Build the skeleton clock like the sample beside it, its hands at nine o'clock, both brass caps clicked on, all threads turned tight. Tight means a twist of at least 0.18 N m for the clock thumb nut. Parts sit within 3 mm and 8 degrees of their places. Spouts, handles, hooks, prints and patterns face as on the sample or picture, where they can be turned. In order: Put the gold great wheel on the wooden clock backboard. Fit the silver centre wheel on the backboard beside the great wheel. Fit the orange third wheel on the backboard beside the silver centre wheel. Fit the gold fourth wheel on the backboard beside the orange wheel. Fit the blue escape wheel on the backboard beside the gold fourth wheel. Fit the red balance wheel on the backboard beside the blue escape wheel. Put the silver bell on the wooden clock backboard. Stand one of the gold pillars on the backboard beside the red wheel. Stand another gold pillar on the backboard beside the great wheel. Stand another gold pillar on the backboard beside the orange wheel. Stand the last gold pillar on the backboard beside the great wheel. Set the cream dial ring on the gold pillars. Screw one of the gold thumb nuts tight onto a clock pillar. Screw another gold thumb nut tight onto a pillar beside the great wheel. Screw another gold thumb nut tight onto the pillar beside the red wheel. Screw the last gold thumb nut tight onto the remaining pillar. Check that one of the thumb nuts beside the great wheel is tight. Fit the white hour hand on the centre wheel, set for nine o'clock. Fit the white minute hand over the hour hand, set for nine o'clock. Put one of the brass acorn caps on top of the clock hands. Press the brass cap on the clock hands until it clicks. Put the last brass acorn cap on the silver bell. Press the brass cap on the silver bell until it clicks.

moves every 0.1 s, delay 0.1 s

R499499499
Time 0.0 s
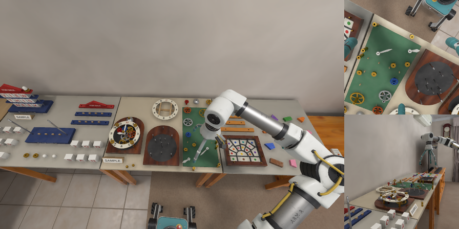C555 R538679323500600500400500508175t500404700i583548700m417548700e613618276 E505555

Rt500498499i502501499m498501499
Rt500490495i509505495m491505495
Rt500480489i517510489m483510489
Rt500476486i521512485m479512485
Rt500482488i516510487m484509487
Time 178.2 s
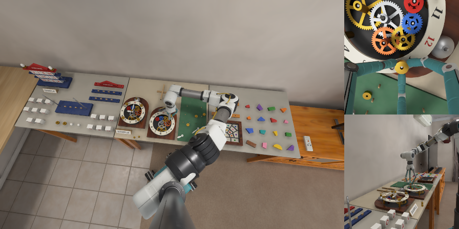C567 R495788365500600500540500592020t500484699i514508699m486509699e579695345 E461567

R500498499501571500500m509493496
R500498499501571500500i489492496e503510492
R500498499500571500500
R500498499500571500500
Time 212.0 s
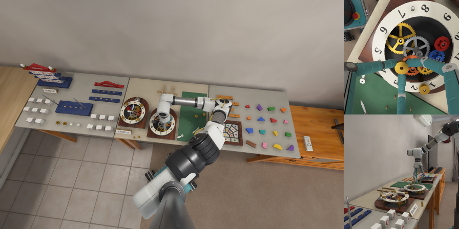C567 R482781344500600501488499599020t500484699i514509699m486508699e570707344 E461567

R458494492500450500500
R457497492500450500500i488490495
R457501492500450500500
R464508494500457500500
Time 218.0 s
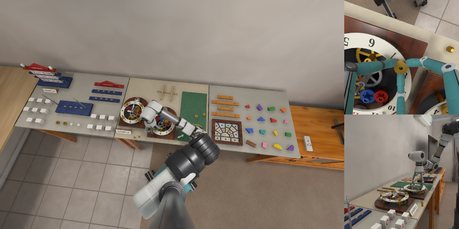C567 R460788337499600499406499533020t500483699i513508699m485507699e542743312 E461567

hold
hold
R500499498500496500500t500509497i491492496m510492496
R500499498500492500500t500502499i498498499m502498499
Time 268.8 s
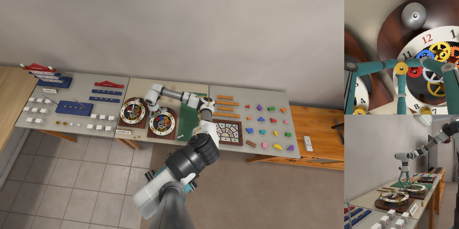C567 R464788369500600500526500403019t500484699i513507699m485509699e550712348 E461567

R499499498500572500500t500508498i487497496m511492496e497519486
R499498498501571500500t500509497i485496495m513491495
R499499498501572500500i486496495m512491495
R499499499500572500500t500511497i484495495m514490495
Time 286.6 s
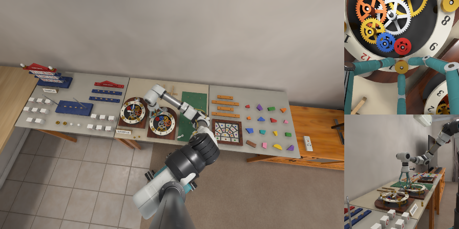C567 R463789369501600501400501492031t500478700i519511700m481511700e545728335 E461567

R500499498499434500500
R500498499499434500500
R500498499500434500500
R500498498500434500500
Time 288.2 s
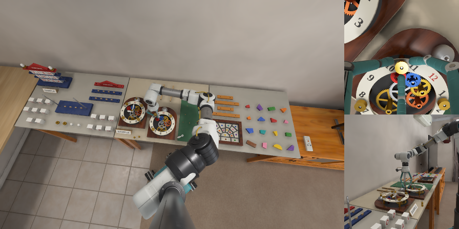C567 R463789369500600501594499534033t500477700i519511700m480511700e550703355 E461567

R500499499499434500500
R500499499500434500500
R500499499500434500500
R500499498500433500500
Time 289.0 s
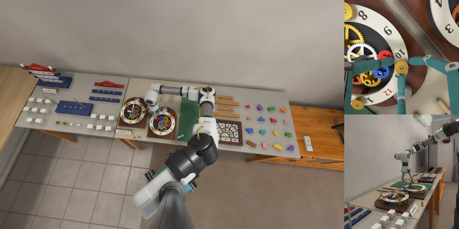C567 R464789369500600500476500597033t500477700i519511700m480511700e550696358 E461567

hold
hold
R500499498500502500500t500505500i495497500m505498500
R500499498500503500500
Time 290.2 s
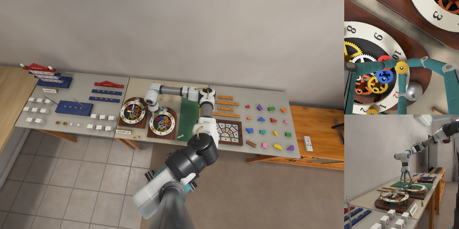C567 R463789369500600500528500596019t500484699i514509699m487509699e550699357 E461567

R499498498501563500500t500514495i481488492m518486492e502512493
R499498499500563500500
R499498499500563500500t500515495i480487492m519485492
R499498499500563500500t500516495i479486491m520485491
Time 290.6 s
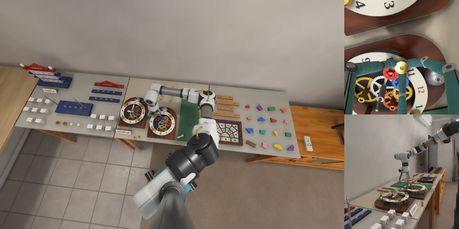C567 R463789369500600500588500548019t500484699i514509699m487509699e550703355 E461567

R499498499501563500500
R499498499501563500500t500518494i477485490m522483490
R499498499501563500500
R500498499500563500500
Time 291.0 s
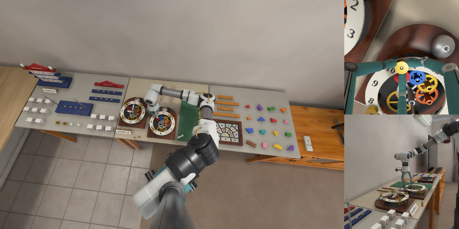C567 R463789369500600500596500472019t500484699i513508699m487509699e550706352 E461567

R499498499500563500500
R500498499500563500500e500514490
R500499499501563500500
R500498499501560500500
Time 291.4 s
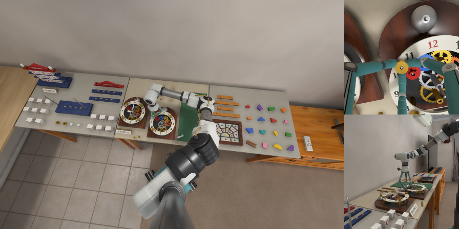C567 R463789369500600500556500417019t500484699i514508699m488509699e550710350 E461567

R500498499501542500500m521482490
hold
hold
hold
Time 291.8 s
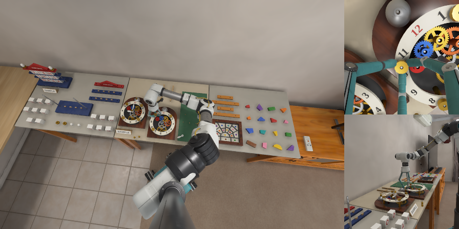C567 R463789369500600500513500401019t500484699i514508699m488509699e550714347 E461567

hold
R500498499500510500500t500522492i473483487m524479487
R500498499500520500500i472483487
R500498499500527500500m525478487
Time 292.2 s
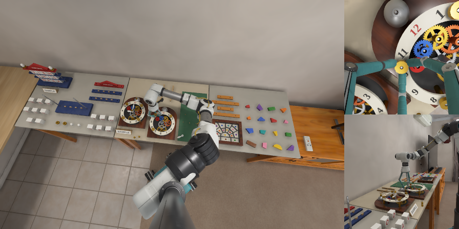C567 R463789369500600500503500400018t500484699i514508699m488509699e550714347 E461567

R501498499500527500500
R501498499500519500500
hold
Ri471485487m523476487
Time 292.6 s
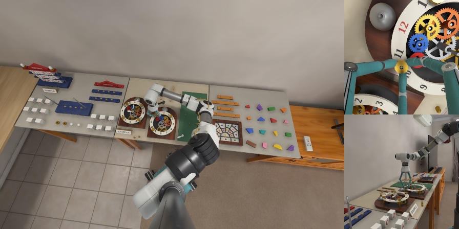C567 R463789369500600500478500402018t500484699i515506699m489509699e550716346 E461567

hold
hold
R501498499500511499500i470485487m522475487
R501498499500522499500
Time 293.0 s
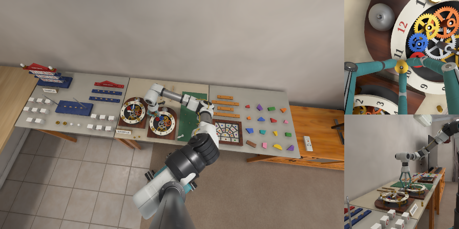C567 R463789369500600500475500403018t500484699i515507699m489509699e550716346 E461567

R501498499501530500500
R501498498501530500500
R502499498500521500500i469487487m521473487
hold
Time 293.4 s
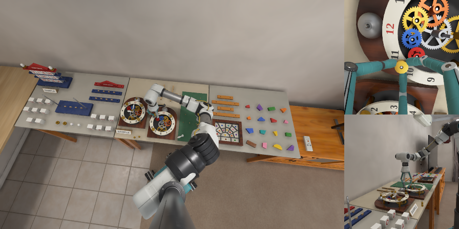C567 R463789369500600500447500415019t500484699i515506699m489510699e550718344 E461567

Ri469488487m520472487
hold
Ri469489487m519471486
R502498498500502499500
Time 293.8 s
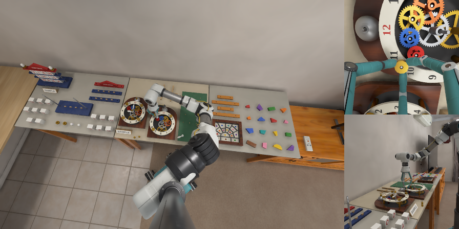C567 R463789369500600500442500418019t500484699i515506699m489509699e550719344 E461567

R502498498500507499500
R501498498500513500500
R502499498500511500500t501523491i468490487m519470486
Ri467489486m524485488
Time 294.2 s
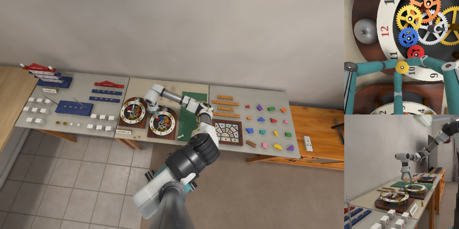C567 R464789369501600500434500425016t500487698i512508699m492487693e550719343 E461567

R497498497i472486487m521505494
R493497500501501501500t500516494i478484488
hold
Ri478483489
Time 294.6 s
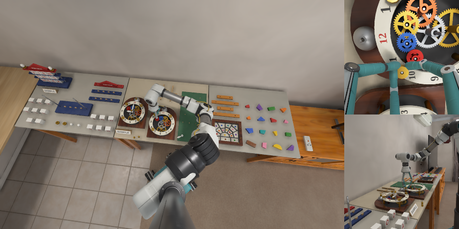C567 R464789368501600500432500427011t500491696i508509698m494486692e548719343 E461567

R492496499t500512496i481485491m517508497
R492493499t500508497i486488493m512511499
R492489499t500505499i490490495m509513501
R493486499t500504499i492492496m507514501
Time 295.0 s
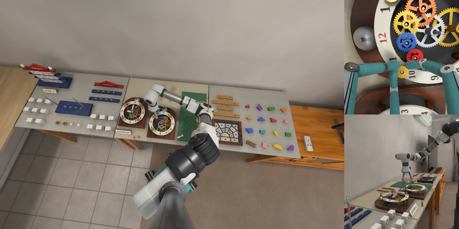C567 R464789368501600500432501427012t500490697i509508698m493486693e548719342 E461567

R493483499t500503499i493494497m506515502
Rt500501500i493497498m504514502
R498494498t500499501i495498499m506508501
Rt500498502i497497500m506507501
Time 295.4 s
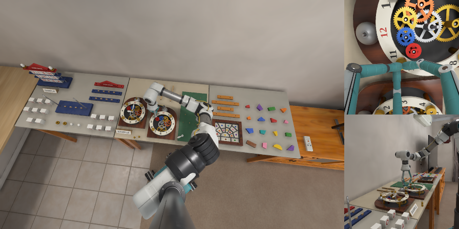C567 R463785369500600500432500427001t500494696i505504697m491498696e549718344 E461567

Rt500496504i501500503m502506503
Rt500498503i501500503
Rt500501502i498499502m502501502
Rt500505500i496498500m503498500
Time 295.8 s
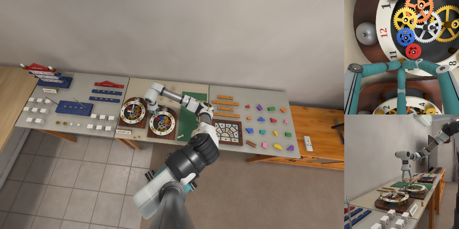C567 R464785369500600500432500426003t500491700i506503700m493504699e549718344 E461567

Rt500506500m504498500
Rt500504498i494497497m505497498
Rt500505498i493496497m506496498
R498496498t500498498i498499498m501499498
R497494498t500488500i509505499m491505499
Rt500482500i516509500m484509500
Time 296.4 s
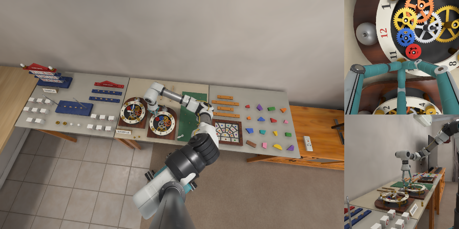C567 R463784369500600500432500426000t500493699i505503700m494503699e549718344 E461567

Rt500484501i516509501m485509501
Ri510506500
R500498499m497502500
hold
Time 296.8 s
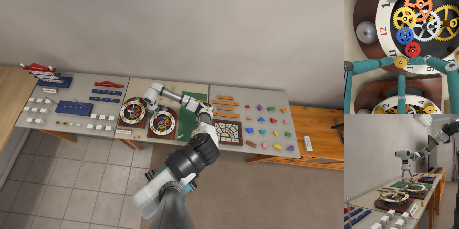C567 R463784369500600500432500426036t500475700i521512700m479512700e549718344 E461567

hold
hold
R510491499500494500500
R522485500500488500500
R540485501500479500500
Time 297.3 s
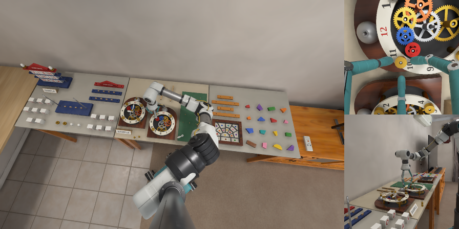C567 R465782369500600500435500424038t500475700i522513699m478512700e552716345 E461567

R555492502500472500500
R564499503500467500500
R566503503500465500500
R566506503500463500500
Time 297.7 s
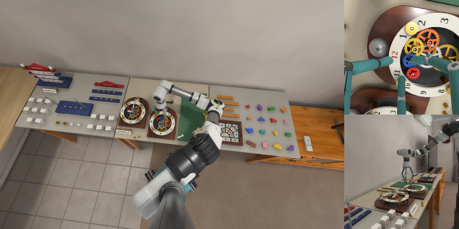C567 R484780370500600500465500406038t500475700i522513699m478512700e573705344 E461567

R566507502500461500500
R566508503500460499500
R566507503500459499500
R566508503500459499500
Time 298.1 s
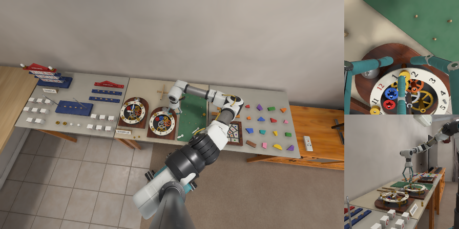C567 R507783372500600500513500401038t500475700i522513699m478512700e591687340 E461567

R566507503500459500500
R566507502500459500500
R566507503500460500500
R566508502499461500500
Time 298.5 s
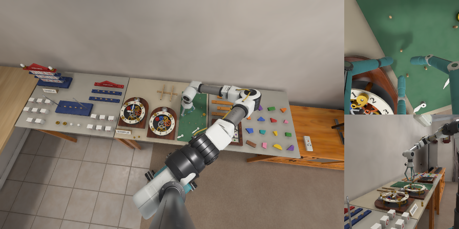C567 R528786373500600500555500416038t500475700i522513699m478512700e598669339 E461567

R566509503500462500500
R565510503500464500500
R563512504500467500500
R553515503501473500500
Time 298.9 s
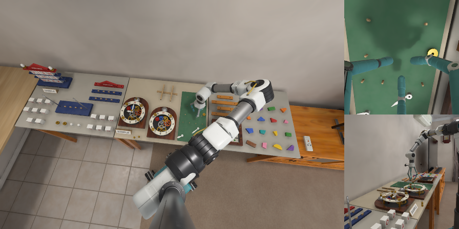C567 R552790374500600500587500451038t500475700i522513699m478512700e600650338 E461567

R540516502501479500500
R522512500501487500500
R509505499
hold
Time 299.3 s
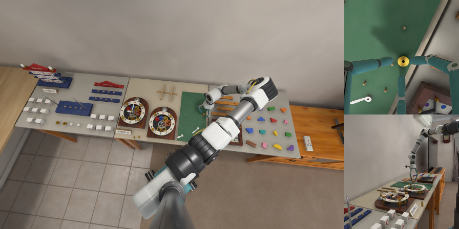C567 R568795376500600500597500477038t500475700i522513699m478512700e599647338 E461567

hold
hold
hold
hold
R497499498
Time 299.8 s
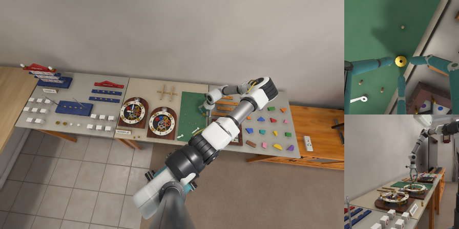C567 R569796375500600500598500478038t500475700i522513699m478512700e599647338 E461567

hold
hold
hold
R499510498
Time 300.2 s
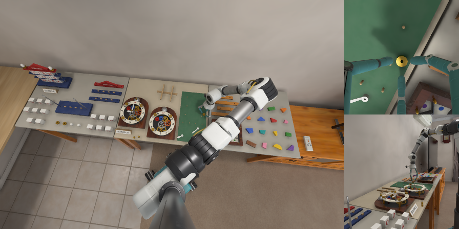C567 R568796375500600500598500478038t500475700i522513699m478512700e600647338 E461567

R500520498499499500500
R500524498
R500519499
R499511499
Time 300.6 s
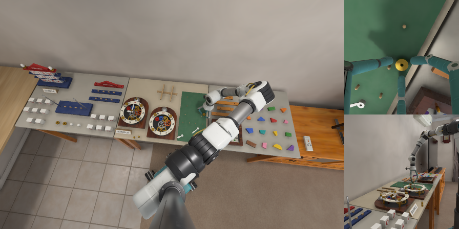C567 R568802375500600499598500479038t500475700i522513699m478512700e600654337 E461567

hold
hold
hold
Rt500503500i498499500m503499500
Rt500506500i496498500m505497500
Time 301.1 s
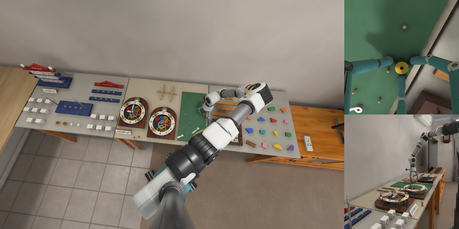C567 R568805375500600499598500479037t500475700i522513699m479512700e600657337 E461567

hold
Rt500506500i497498501m505497500
Rt500506500i497498501m505497500
Rt500506500i496497500m505497500
